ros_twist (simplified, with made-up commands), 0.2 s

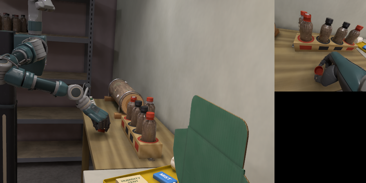R 388 -437 27, 18 33 -93, 88 -48 0, 16, tips 15 25 125, 15 69 126, 6 44 67, -10 41 60, -21 40 54. Base. Camera 201 -1799 489, 24 95 -20, 97 -23 7

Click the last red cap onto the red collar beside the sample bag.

twist: {linear: {x: 0.002, y: 0.003, z: 0.009}, angular: {x: -0.60, y: 0.34, z: 0.00}}
gripper: {position: 0.002}
thumb: {thumb_x: 0.000, thumb_y: 0.000, thumb_z: 0.000}
index: {index_x: 0.000, index_y: 0.000, index_z: 0.000}
middle: {middle_x: 0.000, middle_y: 0.000, middle_z: 0.000}
ring: {ring_x: 0.000, ring_y: 0.000, ring_z: 0.000}
little: {little_x: 0.000, little_y: 0.000, little_z: 0.000}
cmd_vel: {linear: {x: 0.000, y: 0.000}, angular: {z: 0.00}}
